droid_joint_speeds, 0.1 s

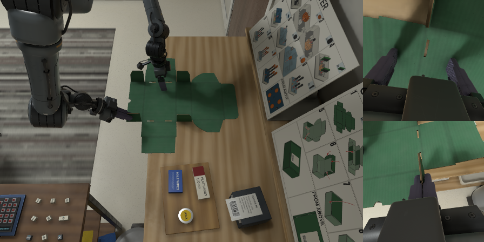R joints -14 17 -97 63 80 -19 47, 107 -118 828, 80 0 -60, 0 -100 0, 6. L joints 23 29 -89 84 -27 -52 111, 254 112 796, 14 0 -99, 0 -100 0, 94. Torso joints 666. Base. Camera 316 -733 1831, 2 51 -86, 100 -1 1

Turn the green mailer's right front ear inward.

[-0.04, 0.44, 0.42, 1.10, -0.55, -0.47, -0.57, 1.00, 0.00, 0.01, 0.01, 0.02, -0.01, -0.01, 0.00, 0.00, -0.004, 0.000, 0.000, 0.00]
